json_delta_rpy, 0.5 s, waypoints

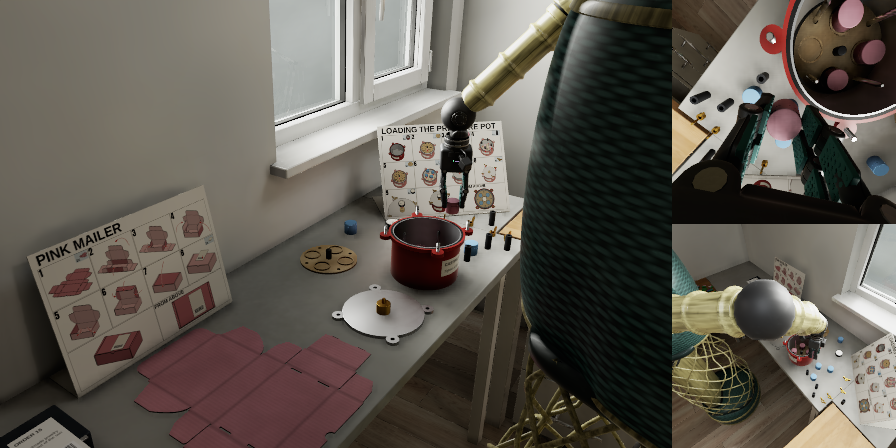R 711 -297 180, -1 -3 -100, 64 76 -3, 34. Base. Camera -343 756 810, 76 -49 -44, -54 -84 0

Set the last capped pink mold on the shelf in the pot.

{"arm": {"position": {"x": -45.7, "y": 61.5, "z": 16.6}, "rotation": {"roll": -1.2, "pitch": -1.8, "yaw": -48.8}, "grip": 0.27}}
